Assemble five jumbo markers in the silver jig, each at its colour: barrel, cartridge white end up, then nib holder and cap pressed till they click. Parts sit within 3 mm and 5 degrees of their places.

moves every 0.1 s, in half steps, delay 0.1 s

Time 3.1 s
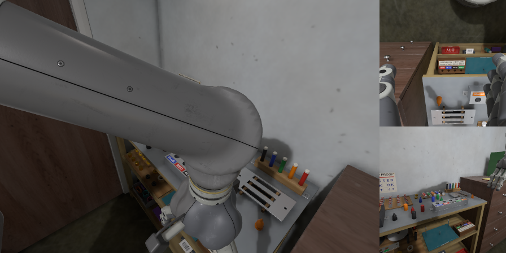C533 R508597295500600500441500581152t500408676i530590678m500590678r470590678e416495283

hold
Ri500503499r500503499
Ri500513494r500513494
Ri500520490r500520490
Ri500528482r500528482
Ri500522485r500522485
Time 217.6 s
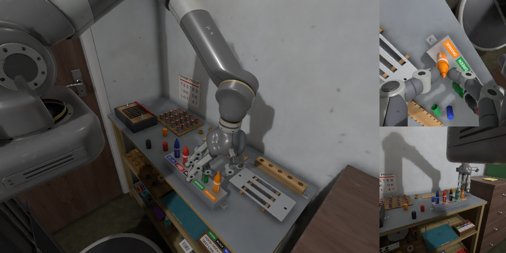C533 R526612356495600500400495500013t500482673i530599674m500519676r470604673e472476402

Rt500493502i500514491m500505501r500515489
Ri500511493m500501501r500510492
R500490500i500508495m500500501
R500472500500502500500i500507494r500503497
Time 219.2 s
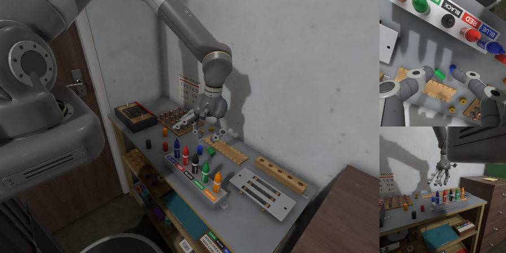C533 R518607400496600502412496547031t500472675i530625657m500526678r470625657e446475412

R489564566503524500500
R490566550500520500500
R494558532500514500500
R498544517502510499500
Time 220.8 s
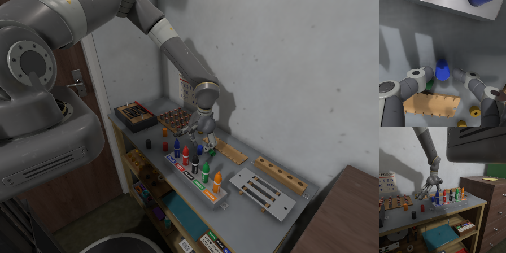C533 R515634415496600503424496565031t500472675i530625657m500526678r470625657e449494419

hold
hold
Rt500503501m500495500
Rt500504501m500494500
hold
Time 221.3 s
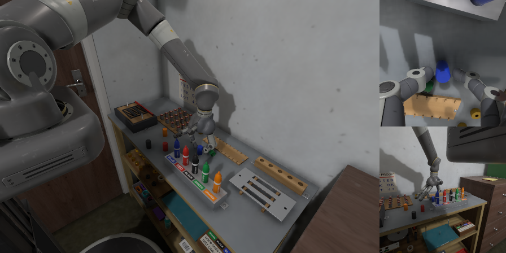C533 R515635415496600503424496564028t500473676i530625657m500524678r470625657e449494419

Rt500505500m500494500
Rt500506500m500494500
Rt500504498i500499501m500493497r500499501
Rt500508497i500496504m500487495r500493506
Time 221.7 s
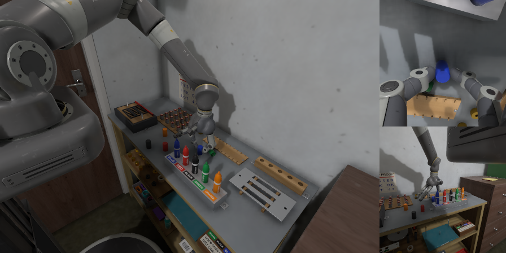C533 R515635415496600503424496564021t500476677i530625657m500521679r470625657e449494419

Rt500511495i500492507m500481492
R500498500i500491507m500483493r500492506
R500484500500498500500t500512496i500492507m500482493r500492506
R496466498500494500500i500492506r500492506
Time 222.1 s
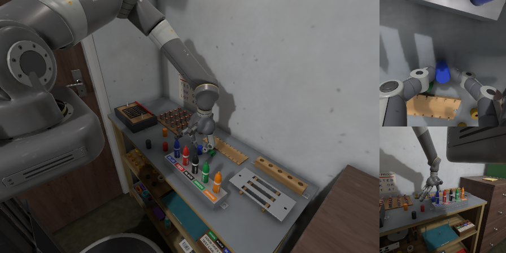C533 R515633415496600503423496564019t500477676i530615665m500520678r470616664e449493419

R486446491500488500500i500492505r500492505
R474430482500480500500i500492505r500492505
R462420476500472500500i500494504r500492505
R450418470500466500500i500493504r500492505e442430479
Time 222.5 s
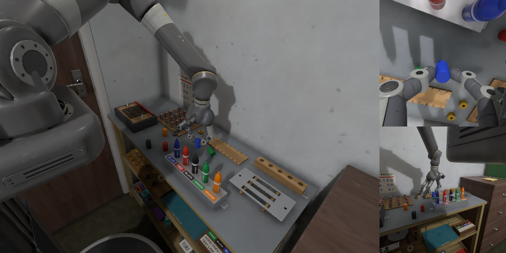C533 R510619411497600503415496552019t500477676i530606671m500520678r470606670e442480416

R442420466498464501500r500492505
R440426463498464501500i500496502r500493504
R442436463498468501500i500497502
R446450465498474501500i500497501
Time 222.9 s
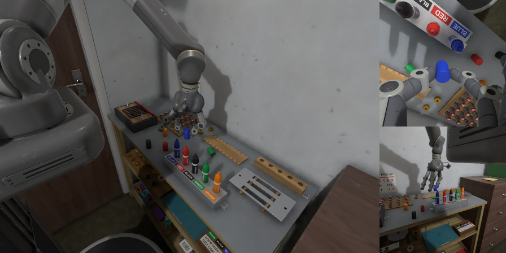C533 R498604405496600502405496530019t500477676i530601674m500520678r470599675e432468411

R458474474498482501500
R471496484498488501500
R487504492i500497501r500499500
R498502497
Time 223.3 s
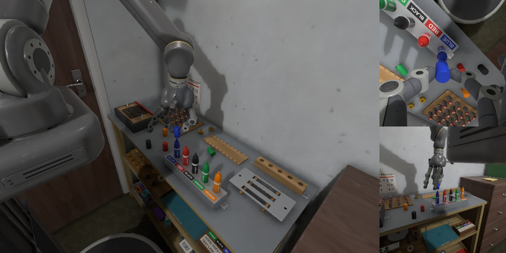C533 R490599400496600501402496517019t500477676i530598675m500520678r470597676e424460405

hold
Ri500498501r500498500
R500502500
R499510498
R499518498
